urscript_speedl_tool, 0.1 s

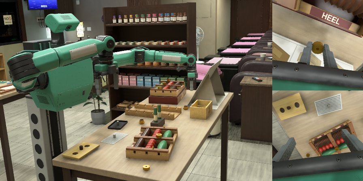R -145 337 1404, 0 100 0, 58 0 81, 110. L 367 546 2184, 1 100 0, 16 0 99, 26. Base. Camera 608, -1 24 97, 100 5 0

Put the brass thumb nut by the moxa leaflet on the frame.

speedl(in_tool([0.000, 0.000, 0.000, 0.00, 0.00, 0.00]), a=5) # right
rq_move(0) # right
speedl(in_tool([0.040, -0.206, -0.077, -0.01, -0.01, -0.33]), a=5) # left
rq_move(255) # left
set_base([0.000, 0.000, 0.00])
